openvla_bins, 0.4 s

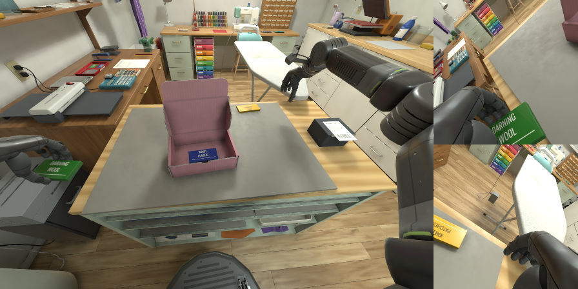R 321 -232 660, -2 67 74, -2 -74 67, 77, tips 15 1 124, 21 93 126, 4 93 125, -13 93 122, -28 94 107. L -427 63 383, -2 67 74, -4 74 -67, 53, tips 15 -13 125, 21 -81 126, 4 -81 125, -12 -81 122, -28 -78 109. Base. Head -9 39. Camera 467, 3 -67 -74

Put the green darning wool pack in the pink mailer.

128 128 129 128 128 128 204 128 128 128 128 128 128 128 128 128 128 128 128 128 128 128 128 128 128 128 128 128 102 128 128 128 128 128 128 128 128 128 128 128 128 128 128 128 133 105 165 128 128
